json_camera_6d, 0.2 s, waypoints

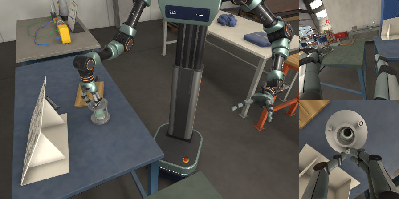R -296 24 1081, 0 80 60, 92 23 -31, 8, tips 0 -15 146, 12 9 146, -12 10 146. L 421 52 865, -71 48 -52, -67 -19 72, 126, tips 0 75 145, 12 -74 147, -12 -74 147. Base. Camera 808, 0 -80 -60
{"right": {"position": [-0.296, 0.024, 1.081], "rotation": [0.387, -0.552, 0.738, 0.922, 0.232, -0.309], "gripper": 0.008, "thumb": [0.000, -0.015, 0.146], "index": [0.012, 0.009, 0.146], "middle": [-0.012, 0.010, 0.146]}, "left": {"position": [0.421, 0.052, 0.865], "rotation": [-0.244, -0.855, -0.457, -0.665, -0.195, 0.721], "gripper": 0.126, "thumb": [0.000, 0.075, 0.145], "index": [0.012, -0.074, 0.147], "middle": [-0.012, -0.074, 0.147]}, "base": [0.000, 0.000, 0.000]}

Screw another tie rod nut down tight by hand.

{"right": {"position": [-0.296, 0.024, 1.081], "rotation": [0.376, -0.556, 0.741, 0.927, 0.226, -0.300], "gripper": 0.004, "thumb": [0.000, -0.011, 0.145], "index": [0.012, 0.010, 0.147], "middle": [-0.012, 0.010, 0.146]}, "left": {"position": [0.420, 0.053, 0.865], "rotation": [-0.245, -0.855, -0.457, -0.665, -0.195, 0.721], "gripper": 0.126, "thumb": [0.000, 0.075, 0.145], "index": [0.012, -0.074, 0.147], "middle": [-0.012, -0.074, 0.147]}, "base": [0.000, 0.001, 0.001]}
